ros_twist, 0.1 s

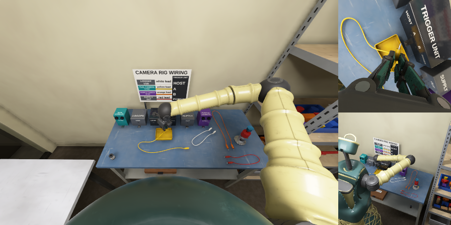R 618 39 135, 26 10 -96, 73 -67 13, 11. Base. Camera 131 0 779, 70 0 -72, 0 -100 0

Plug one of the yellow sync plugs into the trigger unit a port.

twist: {linear: {x: 0.020, y: 0.040, z: -0.053}, angular: {x: 0.13, y: 0.45, z: -1.11}}
gripper: {position: 0.000}
cmd_vel: {linear: {x: 0.000, y: 0.000}, angular: {z: 0.00}}
